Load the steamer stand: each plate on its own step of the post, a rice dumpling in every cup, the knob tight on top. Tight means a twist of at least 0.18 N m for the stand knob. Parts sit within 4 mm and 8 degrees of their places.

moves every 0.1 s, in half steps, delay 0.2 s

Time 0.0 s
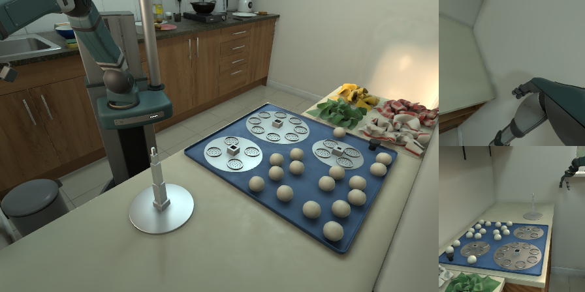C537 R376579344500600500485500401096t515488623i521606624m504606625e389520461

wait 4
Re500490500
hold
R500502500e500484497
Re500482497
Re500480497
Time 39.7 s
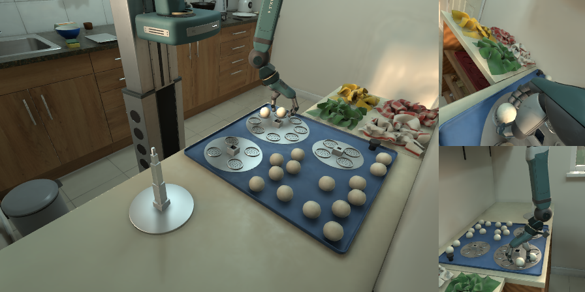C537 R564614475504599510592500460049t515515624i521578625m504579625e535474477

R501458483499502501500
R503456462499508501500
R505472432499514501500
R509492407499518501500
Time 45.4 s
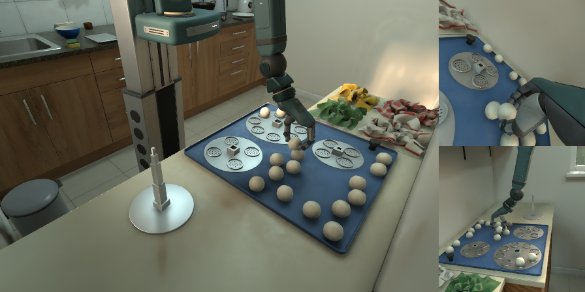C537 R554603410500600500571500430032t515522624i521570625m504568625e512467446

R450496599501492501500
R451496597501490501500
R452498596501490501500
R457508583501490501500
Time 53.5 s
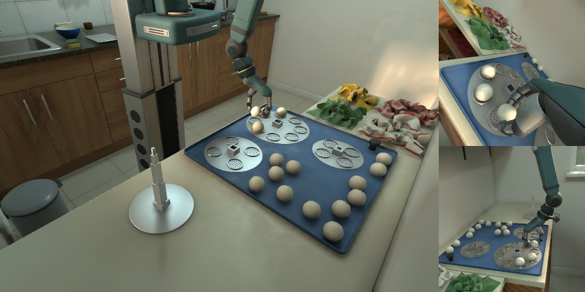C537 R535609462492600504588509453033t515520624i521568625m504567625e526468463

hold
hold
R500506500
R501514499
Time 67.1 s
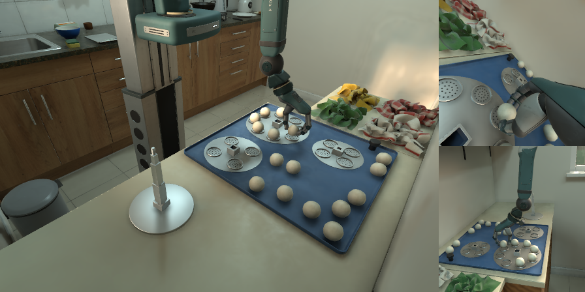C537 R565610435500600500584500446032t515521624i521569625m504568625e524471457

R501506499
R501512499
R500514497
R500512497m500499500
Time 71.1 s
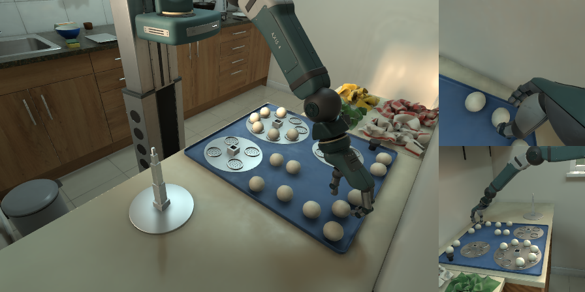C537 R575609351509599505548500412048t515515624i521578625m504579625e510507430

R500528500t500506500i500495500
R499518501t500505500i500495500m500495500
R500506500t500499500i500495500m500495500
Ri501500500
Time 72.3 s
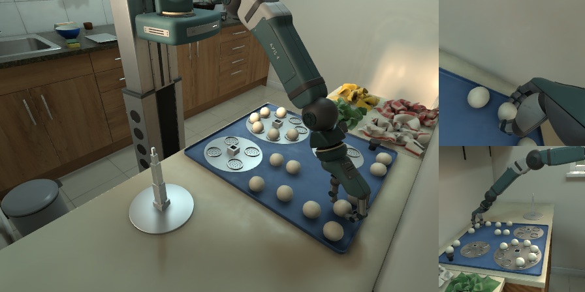C537 R575612351509599505548500412035t515521624i521572626m504571625e510509430

R504486581500492500500
R502492599500490500500
R503494606501488501500
R503494606501488501500
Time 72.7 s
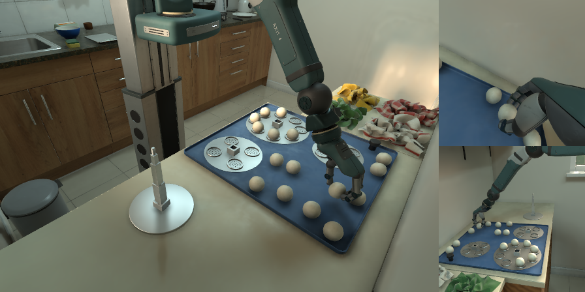C537 R575608368509599505553499415034t515522624i521570626m504571625e513493434

R503496606501488501500
R503496609501486501500
R504496608501486501500
R504496608501486501500
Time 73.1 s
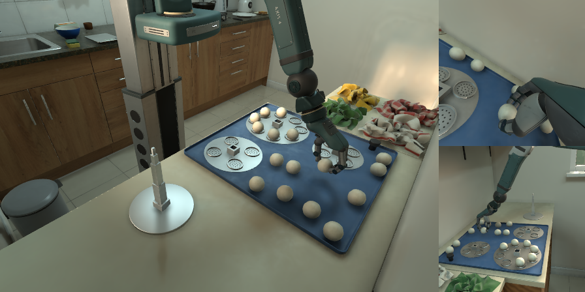C537 R575607391508599506561500421033t515522624i521570626m504571625e517481441

R506496609500484500500
R506496609500484500500
R506496609501484501500
R504494608501482501500
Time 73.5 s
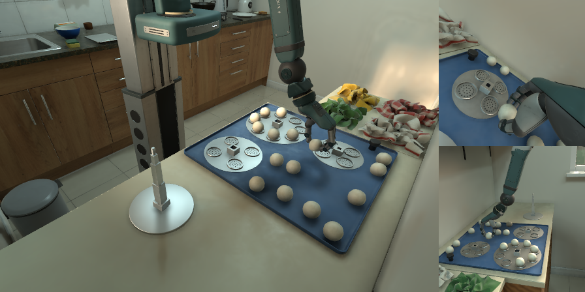C537 R576606414508599507570499429033t515522624i521570626m504571625e521474450

R503494609501482501500
R506496606501482501500
R505504588500484500500
R505510567500488500500
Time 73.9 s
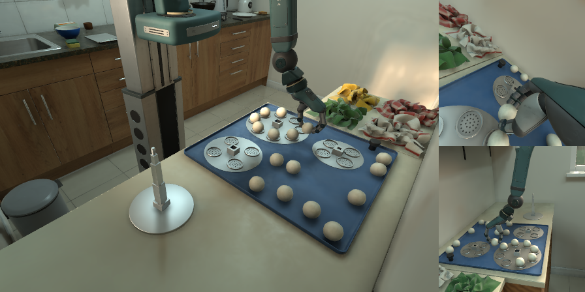C537 R576605437506599508579500439033t515522624i521570626m504571625e525469461

R501522540
R501528516500498500500
R503520506
R503506503500500500500
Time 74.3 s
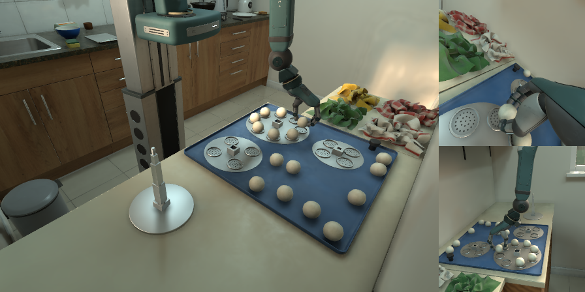C537 R576609446506599508583500444033t515522624i521570626m504571625e529472464

hold
hold
R500506500
R500514500
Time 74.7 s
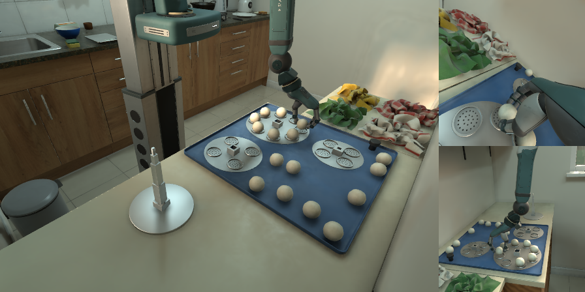C537 R576610447506599509583500444033t515522624i521570626m504571625e529472464

R500516500
R499514499
R499508499t500501500i500499500
Rt500499500i500501500m500501500
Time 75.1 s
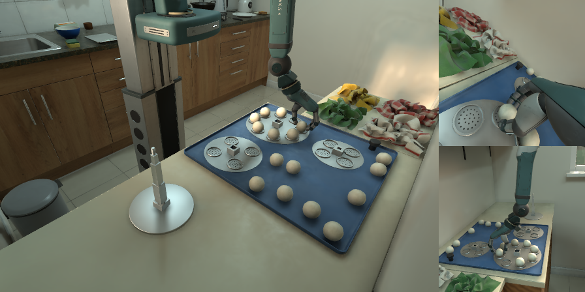C537 R576613447506599509583500444033t515522624i521570626m504571625e530475464

R499502501t500496500i500504500m500504500
Rt500494500i500506500m500506500
R500500500t500493500i500508500m500507500
Rt500496500
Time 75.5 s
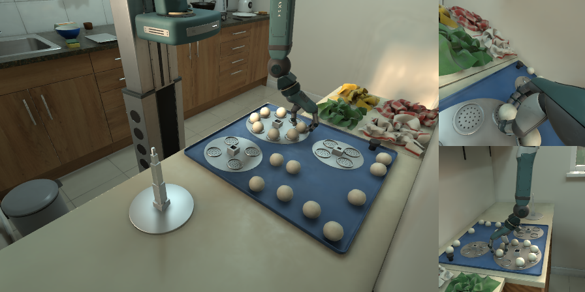C537 R576614447506599509583500444039t515519624i521573626m504574625e530476464

hold
R500498500
R500484500
R497468497
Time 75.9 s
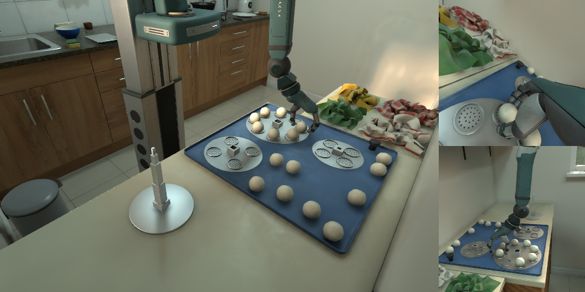C537 R576614447506599509583500444049t515515624i522579626m504579625e530476464

R494458484500504500500
R487458466500506500500
R475472438499512501500
R465490412497516503500
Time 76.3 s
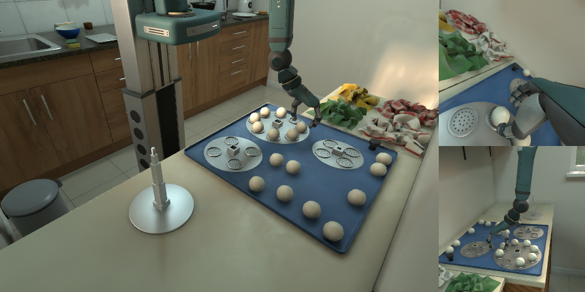C537 R575605443506599508581500442049t515515624i522579626m504579625e526468463

R461500399497516503500
R459500399497516503500
R459500399497516503500
R457500398497516503500
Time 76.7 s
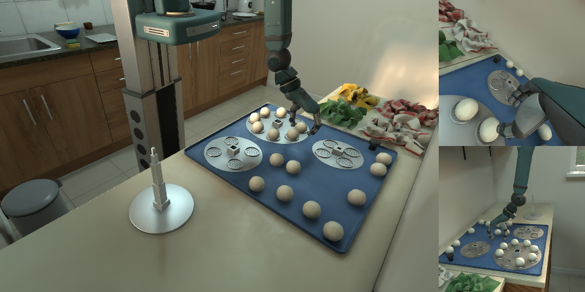C537 R567604423505600505573500432049t515515624i522579626m504579625e520468453

R459500397497516503500
R456500396497516503500
R456500396497514503500
R457500398497514503500
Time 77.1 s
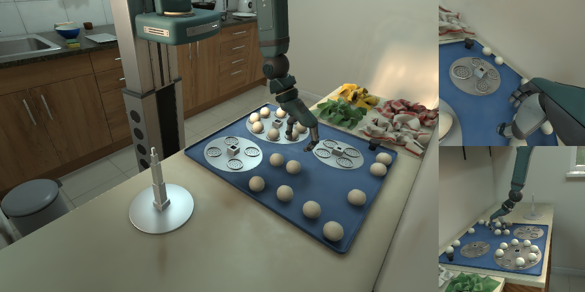C537 R558604401503600503564500423049t515515624i522579626m504579625e512470443

R457500398497512503500
R457500398497512503500
R457504401497512503500
R461510408497510503500
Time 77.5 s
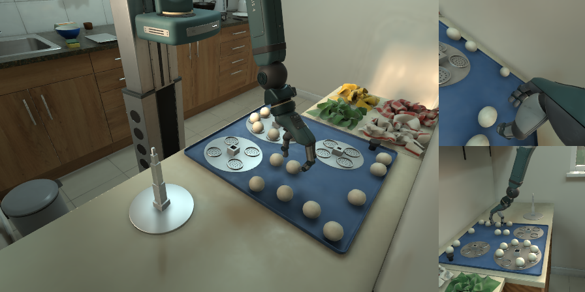C537 R550605379501600501556501417049t515515624i522579626m504579625e505475434

R470514432499508501500
R480514458497506500500
R491508481
R495502494
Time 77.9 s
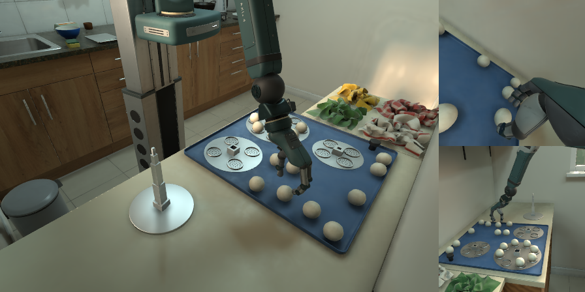C537 R543607364500600500551500414049t515515624i522579626m504579625e500481429

R499498499500500500500
hold
R500500500
R500502500
R500514500
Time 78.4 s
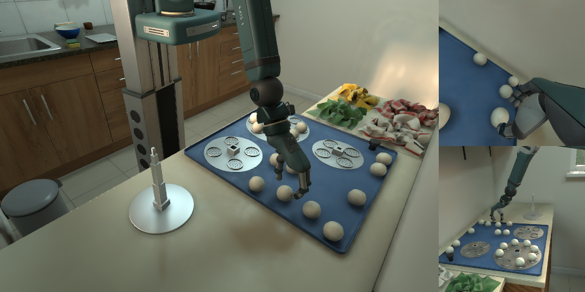C537 R543608363500600500551500414049t515515624i522579626m504579625e500482428

R500526500t500506500i500495500m500495500
R500532500
R500530500i500495500m500495500
R500518500t500504500i500494500m500495500
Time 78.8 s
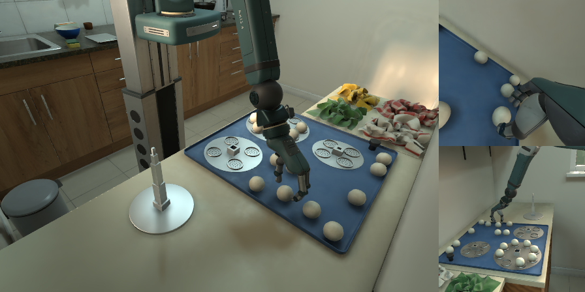C537 R543611363500600500551500414044t515517624i521577626m504576625e501486427

Rt500498500i500494500m500495500
Ri500494500m500495500
Ri499500500m500495500
Rm500495500
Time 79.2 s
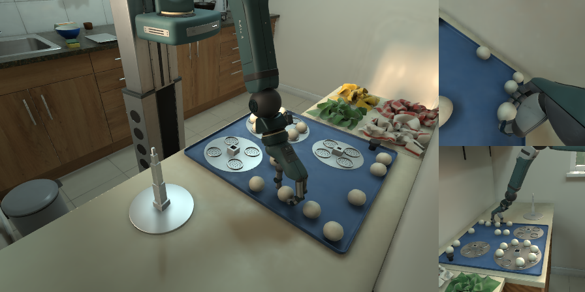C537 R543615363500600500551500414037t515519624i522571626m504570625e501488427

Rm500495500
Rt500504500i500495499m500499499
Rt500506500i500494499
R500492503i500494499
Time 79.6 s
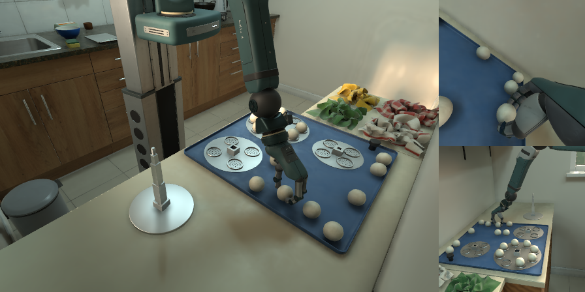C537 R543615363500600500551500414037t515517624i521572626m504566626e501488427

R500474500m500499500
R501456507m500498500
R505444520500498500500
R514452544500494500500
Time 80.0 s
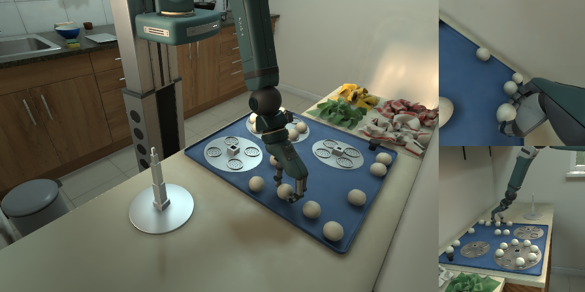C537 R543611363500600500551500414034t515519625i521568625m504567625e501483428

R525474575500488500500
R535492596501484501500
R536498603501482501500
R536500606500482500500
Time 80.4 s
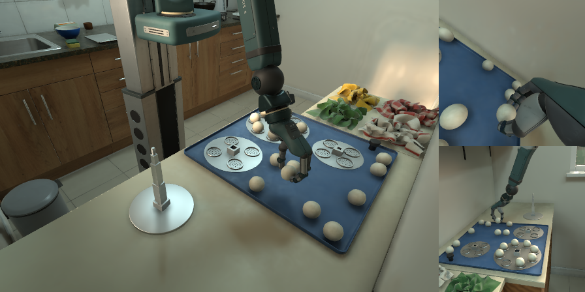C537 R547603376500600500556500417033t515519625i521568625m504566625e504473435

R536500606501482499500
R537500605503482500500
R538498606501480501500
R538498609500478500500
